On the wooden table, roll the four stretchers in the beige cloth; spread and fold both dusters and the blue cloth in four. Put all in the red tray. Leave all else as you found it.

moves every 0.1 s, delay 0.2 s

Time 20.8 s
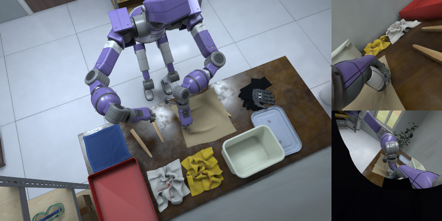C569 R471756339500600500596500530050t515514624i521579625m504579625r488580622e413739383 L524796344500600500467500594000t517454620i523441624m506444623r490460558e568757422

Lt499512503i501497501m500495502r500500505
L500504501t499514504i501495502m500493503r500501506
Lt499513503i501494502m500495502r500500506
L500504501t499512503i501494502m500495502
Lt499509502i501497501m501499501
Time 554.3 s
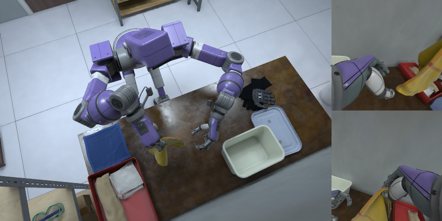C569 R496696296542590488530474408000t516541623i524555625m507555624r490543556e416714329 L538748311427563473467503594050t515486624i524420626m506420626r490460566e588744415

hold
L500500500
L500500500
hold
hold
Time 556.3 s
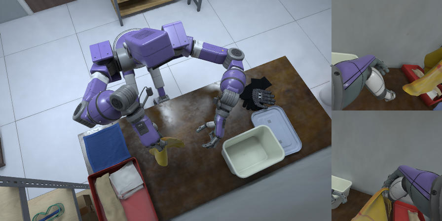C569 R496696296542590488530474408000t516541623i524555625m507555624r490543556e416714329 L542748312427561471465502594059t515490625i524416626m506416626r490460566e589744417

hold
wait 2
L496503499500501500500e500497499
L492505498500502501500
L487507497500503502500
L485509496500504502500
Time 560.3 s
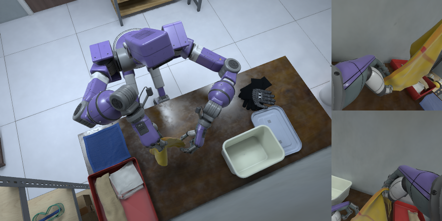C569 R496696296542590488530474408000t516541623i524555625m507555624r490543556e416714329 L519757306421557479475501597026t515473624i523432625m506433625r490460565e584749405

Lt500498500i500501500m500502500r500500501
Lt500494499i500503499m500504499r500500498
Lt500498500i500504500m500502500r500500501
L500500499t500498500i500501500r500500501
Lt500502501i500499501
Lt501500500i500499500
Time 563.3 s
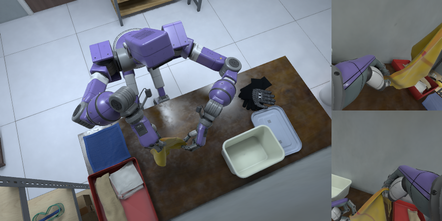C569 R494700297541591489531475408000t516541623i524555625m507555624r490543556e414717329 L522756307425562478474502597000t516456622i523443624m506445624r490456556e585746407

R488522502502500502500 L514495512501498490500i499505499
R489522503502500502500 L513496512501498491500
R489522504 L512496511500498491500
R490522504501500502500 L510496511500498491500t500492497
R491521505501500502500 L509496511500498491500
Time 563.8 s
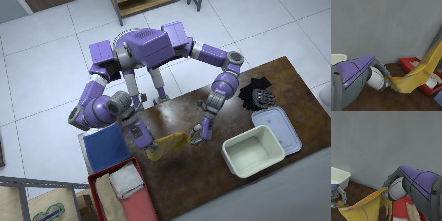C569 R488712298538592491531478408000t516541623i524555625m507555624r490543556e406725328 L530754313437573476471507595000t516457622i524444625m506445624r490456556e588742412

R492522506502500502500 L508497511501498491500
R493522507 L506497511501498491500m500505498
R493522507501499502500 L505498511501499492500
R493522508500499502500 L504498512501500492500
R493522509e486511504 L504498512501500492500i499505498
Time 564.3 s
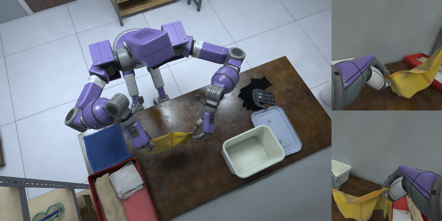C569 R483724301535593493532480407000t516541623i524555625m507555624r490543556e400732329 L534753319450583475469510595000t516457622i524444625m506445624r490456556e589739416

R493521509500499501500e485509505 L503499512500500493500
R493522510500499502500 L502499513501500493500
R493521510500499502500 L502498514501500492500
R493521511 L501498514501499492500
R494522512501499501500 L500499515501499493500
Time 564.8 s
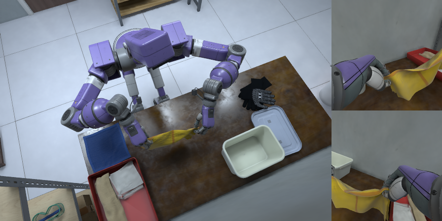C569 R480735306533594492534481408000t516541623i524555625m507555624r490543556e393738332 L536752326462589475471513595000t516457622i523444625m506445624r490456556e590737419

R494521512500499502500 L499499515501500493500
R494521512500499502500 L499499515501500492500
R494521513 L497499515501500492500e501493504
R494520513501499501500 L496499514501500493500e501492504
R495517511 L497499512500500494500
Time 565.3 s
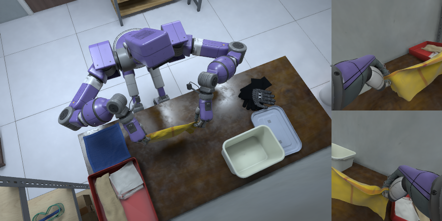C569 R476746313531595493535482408000t516541623i524555625m507555624r490543556e387743335 L536752333475594476472516595000t516457622i523444625m506445624r490456556e590735422

R497511508500499501500 L498500508500500496500
R499505504 L499500504
R500502501
hold
hold
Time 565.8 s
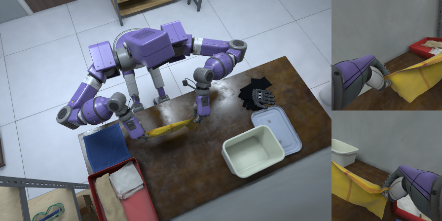C569 R475752316530595493537482409000t516541623i524555625m507555624r490543556e384745336 L536751337480595476473518595000t516457622i523444625m506445624r490456556e590733423

hold
hold
hold
hold
R500500500502500499500 L500501500500499502500
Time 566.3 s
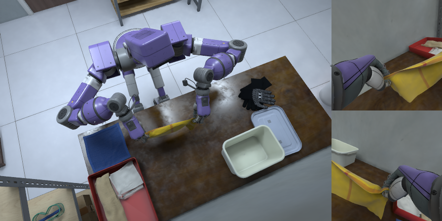C569 R475752316530595494537482409000t516541623i524555625m507555624r490543556e384745336 L536751337480595476473518595000t516457622i523444625m506445624r490456556e590733423

R499501499503500497500 L500501500501499504500
R499502499505501495500 L501502501501500507500
R498502500506501494500 L501502501501500509500
R498502500507500493500 L502503501501500510500
R498503499507500493500 L502503501501500510500
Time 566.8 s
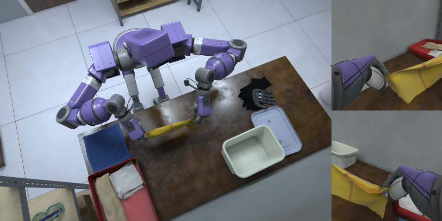C569 R475752316537593501535487407000t516541623i524555625m507555624r490543556e382747338 L535752337470593478470513595000t516457622i523444625m506445624r490456556e591734425

R498503499507500493500 L502503501502500509500
R498503499507500493500 L502502501502500509500
R498502499506500493500 L502502500501500510500
R498503499507500494500e491501507 L502503500501500510500
R498502500507500494500 L502503501501500509500
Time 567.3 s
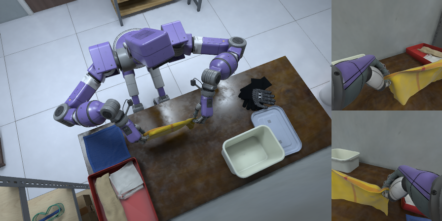C569 R474753316547588511534493406000t516541623i524555625m507555624r490543556e377750342 L536753338456588480469506595000t516457622i523444625m506445624r490456556e591736430

R498503499507500493500 L502503501501500509500
R498503499506500493500 L501503501501499510500
R498503500506500494500 L501502500501499510500
R499501500505500495500 L501502500501500507500
R499501499504501496500 L502501500501500505500
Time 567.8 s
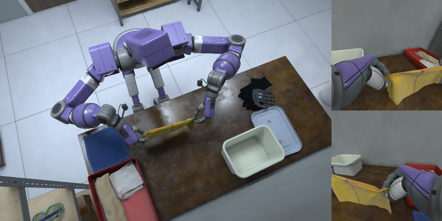C569 R474755317557579522534501406000t516541623i524555625m507555624r490543556e372751346 L536754338441578481468499595000t516457622i523444625m506445624r490456556e591737434

hold
R500501500501500499500
hold
R500500500
hold
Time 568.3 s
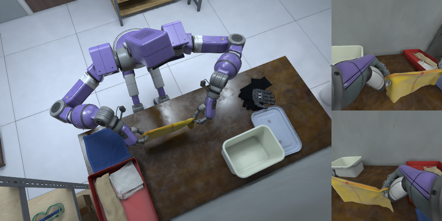C569 R474755316560576524533503406000t516541623i524555625m507555624r490543556e371752347 L536755338438577482468497595000t516457622i523444625m506445624r490456556e591738435

hold
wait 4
R501500495499500500500 L501500496499500500500
R503499490 L503500490499500499500
R506499484498500500500 L506500483498500499500
R507499480497500500500 L508499479498500498500
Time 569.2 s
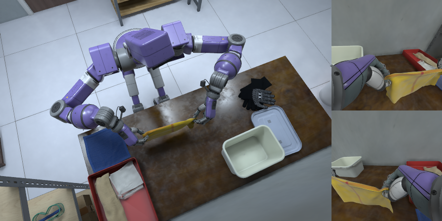C569 R474755315560577523533502406000t516541623i524555625m507555624r490543556e372752346 L536755337439577481468498595000t516457622i523444625m506445624r490456556e591738434

R507500479497500500500 L508499479498500498500
R507499478497500500500 L507499479497500498500
R508499478497500500500 L507500479497500499500
R508499479497500500500 L507500478497500498500e498499485
R507500479497500500500 L508500478
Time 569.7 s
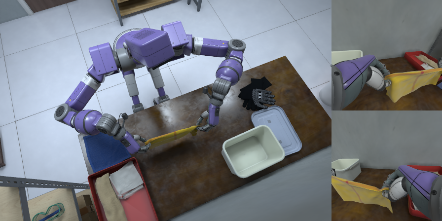C569 R477754305560578520534498406000t516541623i524555625m507555624r490543556e378754341 L540754327441578479468502595000t516457622i523444625m506445624r490456556e591740426

R506500479496500500500 L508499479498500498500
R507500479496500500500 L507500479497500498500
R508500479497501500500 L507500479497500498500
R508502477497501500500 L508502477498500498500
R508504475497500500500e513500493 L508504476498499498500
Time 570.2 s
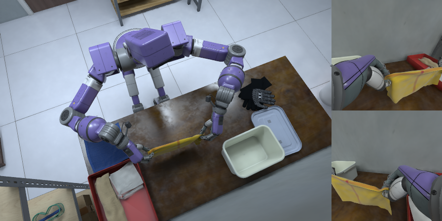C569 R481754293559579516534493406000t516541623i524555625m507555624r490543556e385755337 L544754315443579475469507595000t516457622i523444625m506445624r490456556e589740417

R508506475497500500500e514500493 L508506475498499498500
R509507475497500500500e514501494 L509508475497500498500
R508510479497501500500 L508509478497500498500
R506511483497501500500 L506511483498499498500
R503512490496500500500 L503512490498499498500
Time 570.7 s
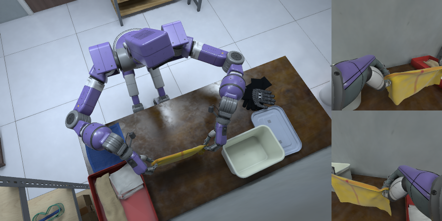C569 R486757280559580512534488407000t516541623i524555625m507555624r490543556e392755334 L548757302446580473469512594000t516457622i523444625m506445624r490456556e586742408

R501513497496500501500 L501513497497500497500
R499518504496501501500 L498517504497500497500
R497521509496501501500 L497520509497499497500
R496522511496500501500 L496522511498499497500
R496520512497500501500 L496521512498500497500
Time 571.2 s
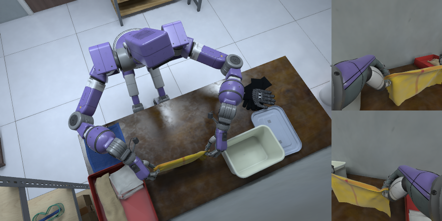C569 R487765278558581506533483407000t516541623i524555625m507555624r490543556e391760336 L549765300450581469469517594000t516457622i523444625m506445624r490456556e586746410

R496518513498501501500 L495518513499500497500
R495517515498501502500 L495517515499500497500e504501513
R495516516498500502500 L494515516
R494515517498500502500 L494515517500500498500
R494514517498500502500e487502509 L494515517500499497500
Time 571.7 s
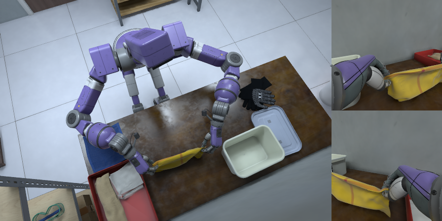C569 R484775285556583501533479408000t516541623i524555625m507555624r490543556e385765341 L547775306455583466470522593000t516457622i523444625m506445624r490456556e588748417

R494515518497500502500e487502510 L494516518500499497500
R495515517497500502500 L494515517499500497500
R495515517498501502500 L494514517499500497500
R494514517498501502500 L494514517500499497500
R494514518498501503500 L493514518500499497500
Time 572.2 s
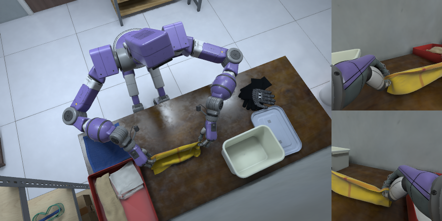C569 R481783294553585496533475409000t516541623i524555625m507555624r490543556e379767346 L544783316460584465470525592000t516457622i523444625m506445624r490456556e589750424

R494513519498500503500 L493513518500500496500
R494512519498500503500 L493511518500500496500
R494510519498501502500 L493509518500499497500
R494509520497501502500 L493509519500499497500
R494508520497501503500 L492509520499499496500
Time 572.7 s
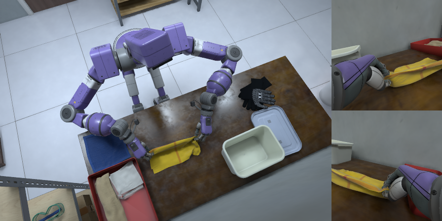C569 R478790304549587492533473410000t516541623i524555625m507555624r490543556e374769351 L540790326466587464471527592000t516457622i523444625m506445624r490456556e590752430

R494508520498501503500 L493508520499499496500
R495506516498500502500 L494506516500500497500
R496504512499500502500 L496504512500500498500
L497502506
R500501502m499495498
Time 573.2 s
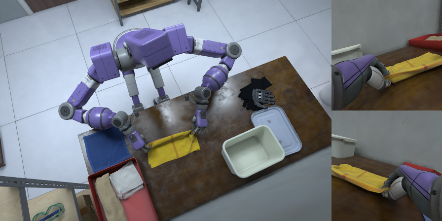C569 R475793312546588488533470411000t516541623i524555625m507555624r490543556e371770355 L537793334471588463471529591000t516457622i523444625m506445624r490456556e590753435

R500500500500500500500e500497498
Re500497499
hold
hold
hold
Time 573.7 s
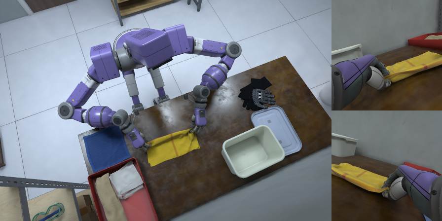C569 R475793313545588488533470410000t516541623i524555625m506555624r490543556e371770355 L537793335472588462471530591000t516457622i523444625m506445624r490456556e590753435

R500501500
L500500500501500500500
R500501500501500501500t500506498i499497499m500498499r500499502 L500501501t500495499i499503499m500503499r500501502
R500501501502500501500t499498500i500501500m500502501r500499505 L500501501501500500500t499503501i500499500m500498500r500503506
R500501502t499492501i500506500m500506501r500498509 L499500502502500501500t499510502i500495501m500494501r500502506
R499501502502500500500t499493501i500504501m500504501r500498508 L499500502i500497501m500496501r500502507
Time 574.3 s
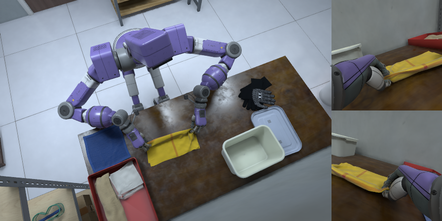C569 R475793313545589489533472410000t516541623i524555625m506555624r490542558e371770355 L537794335471589464471528591000t516457623i523443625m506445625r490458558e590753435

R499500503t499490501i500508501m500507501r500499505 L499500503502500500500t499511501i500494501m500493501r500501505
R499499503502500501500t500496500i500503500m500503500 L499500503502500500500t500504500i500498500m500498500
R499500504502500501500t500494500i500506500m500506500r500500501 L498499504502500501500t500506500i500494500m500494500r500500502
R498498505503500501500t500499500i500501500m500502500 L499498505503500502500t500501500i500499500m500499500
R495490507507500503500t500495500i500505500m500505500 L500490508508500502500t500505500i500494500m500494500
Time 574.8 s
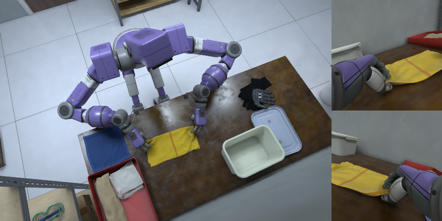C569 R474794315544589492534475409017t515531624i524563625m506562625r490540566e371769355 L536794336471589466471525592016t515469624i523438626m506438625r490460565e590752435

R493481508511498505500t500497500i500502500m500502500 L501482510512501502500t500502500i500498500m500498500
R495478504509494508500t500495500i500505500m500504500 L502479507512506500500t500505500i500495500m500495500
R499480499505489509500t500498500i500502500m500502500 L504480501509511497500t500502500i500499500m500499500
R502483496503487509500t500497500i500503500m500503500 L505482496508513495500t500504500i500497500m500497500
R502484495502486509500i500502500 L504484495507514494500t500502500e500490484
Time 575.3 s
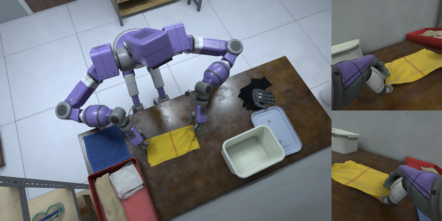C569 R472787318536593505540489409028t515525624i524568625m506568625r490540566e372763350 L537787341468593482475510596028t515474624i523432626m506432626r490460566e591746434

R502486496501486508500t501497500i500503500m500503500 L503487495505514494500t500503500i500496500m500496500
R502489498499486506500 L502489494503515494500i500498500m500498500
R503491499497485504500t500496500i500503500m500504500 L502491493500515495500t500504500i500497500m500497500
R503492499496485503500t500497500 L501492493498515495500t500502500
R503492499495484503500t500496500i500503500m500503500 L502492492498516495500t500504500i500497500m500496500
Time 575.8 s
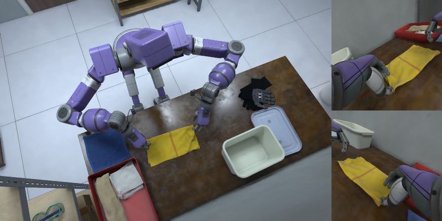C569 R472780317521597513562497422035t515522624i524572625m506572625r490540566e377758344 L539780339476597498501503600035t515478624i523428626m506428626r490460566e591743427

R503493500495484503500e504493495 L502492491498516495500t501502500m500498500
R504493500495484502500t500497500i500503500m500503500 L502493490498515495500t501504500i500496500m500497500
R504494501496485502500 L502494490498515495500t500502500i500498500
R505494501495485502500t500497500i500504500m500503500 L502494489497516495500t500504500i500497500m500496500
R506495501495485502500i500502500 L503495488497516495500t500502500m500498500
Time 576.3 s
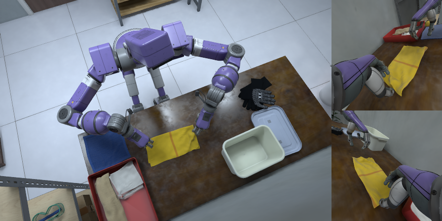C569 R474776317512599509582495443044t515517624i524576625m506576625r490540566e379756341 L540776334484599500529505596044t515483624i524424626m506424626r490460566e590743421

R506496501495484503500t500496500i500504500m500503500 L503495487498516495500t500504500i500496500m500497500
R506497502496484503500t500498500i500502500 L503496486498515495500t500502500i500498500
R507497502496485502500t500496500i500503500m500504500 L503497485498515495500t500504500i500496500m500496500
R507497502496485502500t500498500m500502500 L503498486498515495500t500502500i500498500m500498500
R506499502496488502500t500497500i500503500m500502500 L502499488498512496500t500503500i500497500m500497500
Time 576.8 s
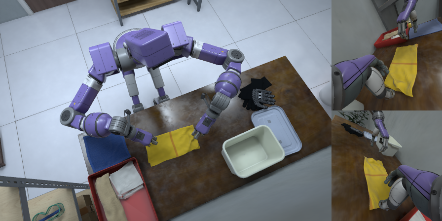C569 R476774317506600504595495469052t515513624i524580625m506580625r490540566e384755338 L542773328493600499555505583052t515487624i524420626m507420626r490460566e587744412

R504500502497492502500i500502500 L502499491498508497500
R502500501499496501500m500501500 L501500496499504499500e499497496
hold
L500500500
hold
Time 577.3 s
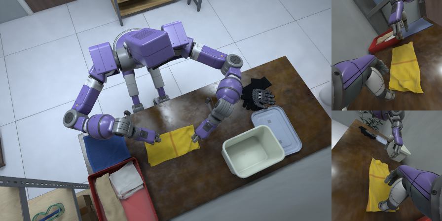C569 R479773318503600500599497485058t515510624i524583625m506583625r490540566e387756336 L543773323497600497568504573058t515490624i524417626m507416626r490460566e586743407

R501500501 L499500499500501500500
R507501503500497500500 L492501495500503499500
R514501505500494500500i500501500m500501500 L484502489500506499500
R521504507500491500500 L476504484500510500500
R526506509500488500500t500499500m500501500 L470506481500513500500t500501500i500499500m500499500
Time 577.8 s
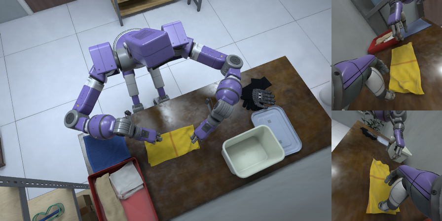C569 R482773319503600500599497490058t515510624i524584625m506583625r490540566e390756335 L538773320498600498572503569058t515490624i524417626m507416626r490460566e584744404

R527509510500487500500m500501500 L469509481500514500500
R526511510500487500500t500499500i500501500m500501500e523505494 L470512482500514500500t500501500
R525514509500487500500e522505495 L472514484500514500500
R523515508499487500500t500499500m500501500 L474515485500514499500t500501500i500499500m500499500
R521517507500487500500 L476517487500514499500
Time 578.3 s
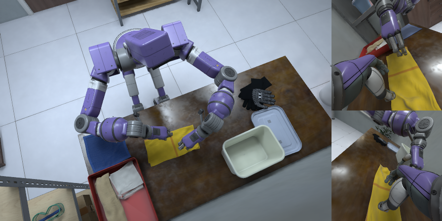C569 R495778324503600500599497511060t515509624i524585625m506585625r490540566e403759331 L524778311497600499586503551060t515491624i524416626m507416626r490460566e575747388

R519519507500488499500 L477519488500513500500
R517523506500491499500 L480524491500510500500e483508485
R515527506500493500500 L483527493499507500500
R509524503 L490524495
R503518501500499500500 L496518498500501500500
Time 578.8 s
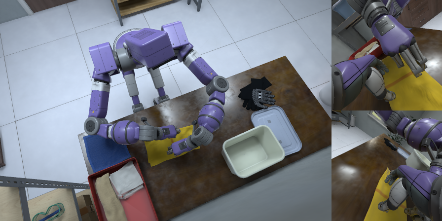C569 R505791327503600501595497531061t515509624i524585625m506585625r490540566e413764331 L513791306498600499595502531061t515491624i524415626m507415626r490460566e565751378

R501510500 L499509500
R500503500
L501500500
hold
hold
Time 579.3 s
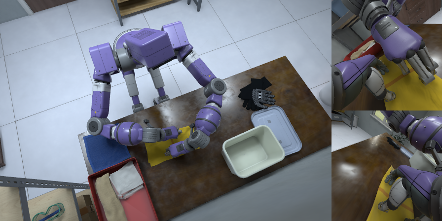C569 R505794327503600501595497531061t515509624i524585625m506585625r490540566e413767332 L512794305498600499595502531061t515491624i524415626m507415626r490460566e563754378

hold
R500501500 L500501500
R500503500 L500502500
R500504500 L500504500
R500504500 L500505500
R500504500 L500505500
R500505500 L500505500
